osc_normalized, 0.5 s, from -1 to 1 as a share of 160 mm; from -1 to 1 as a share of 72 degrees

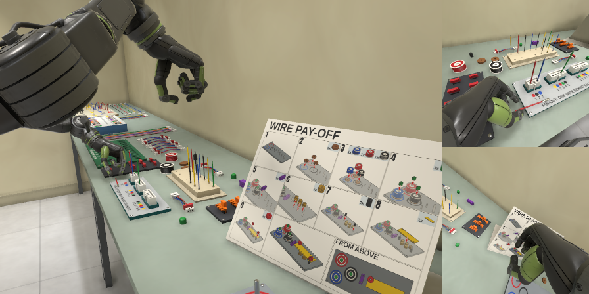R 502 -193 327, 0 0 -100, 100 0 0, 7, tips 17 31 107, 18 62 108, 7 44 74, -10 40 66, -21 39 60. L 454 403 36, -10 -58 -81, -99 13 3, 7, tips 15 -31 124, 15 -64 126, 7 -44 74, -10 -40 66, -21 -39 60. Base. Camera 240 -896 424, 42 87 -24, 89 -45 -5

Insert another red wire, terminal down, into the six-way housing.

[0.000, 0.000, 0.000, 0.000, 0.000, 0.000, 0.85, 0.000, 0.000, 0.000, 0.000, 0.000, 0.000, 0.000, 0.000, 0.000, 0.000, 0.000, 0.000, 0.000, 0.000, 0.000, 0.001, -0.013, -0.096, 0.005, 0.005, 0.000, 0.84, 0.000, 0.000, 0.000, 0.000, 0.000, 0.000, 0.000, 0.000, 0.000, 0.000, 0.000, 0.000, 0.000, 0.000, 0.000, 0.000, 0.000, 0.000]
